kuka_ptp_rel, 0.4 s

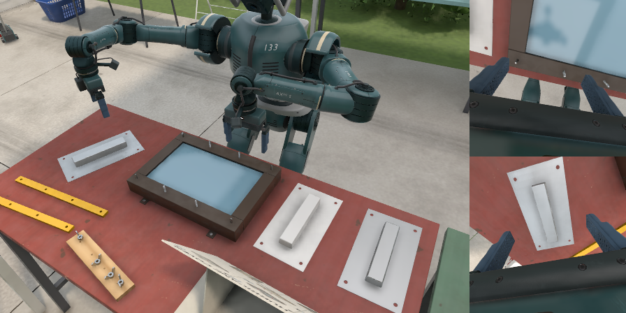R joints 107 61 -92 83 -84 104 -131, 486 -398 204, 0 -1 -100, 45 89 -1, 110. L joints 98 36 -83 110 100 -98 75, 404 116 168, 0 0 -100, 0 -100 0, 110. Torso joints 317. Base. Camera 1119 521 842, -63 -40 -66, -49 87 -5

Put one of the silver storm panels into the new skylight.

R: PTP_REL {A1 -7.83, A2 -1.17, A3 -1.63, A4 -7.05, A5 -3.11, A6 -8.55, A7 -6.89}
R: GRIP(64.5)
L: PTP_REL {A1 -2.07, A2 12.34, A3 0.74, A4 0.74, A5 -2.09, A6 -1.13, A7 -11.81}
